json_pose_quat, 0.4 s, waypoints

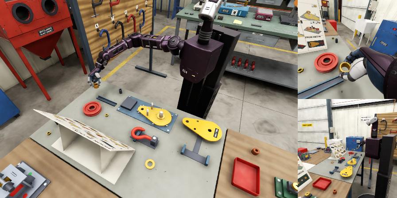R 533 -444 112, 24 48 -84, 89 -45 0, 27, tips 13 17 104, 19 57 105, 5 57 105, -8 35 47, -18 35 43. Base. Camera 844 371 787, -50 -50 -71, -72 70 2
{"arm": {"position": [0.533, -0.444, 0.112], "rotation": [0.147, -0.817, -0.504, -0.237], "gripper": 0.027, "thumb": [0.013, 0.017, 0.104], "index": [0.019, 0.057, 0.105], "middle": [0.005, 0.057, 0.105], "ring": [-0.008, 0.035, 0.047], "little": [-0.018, 0.035, 0.043]}, "base": [0.000, 0.000, 0.000]}

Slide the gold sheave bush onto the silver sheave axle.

{"arm": {"position": [0.478, -0.308, 0.124], "rotation": [0.194, -0.669, -0.693, -0.188], "gripper": 0.012, "thumb": [0.014, 0.036, 0.100], "index": [0.018, 0.049, 0.103], "middle": [0.005, 0.048, 0.102], "ring": [-0.008, 0.035, 0.048]}}
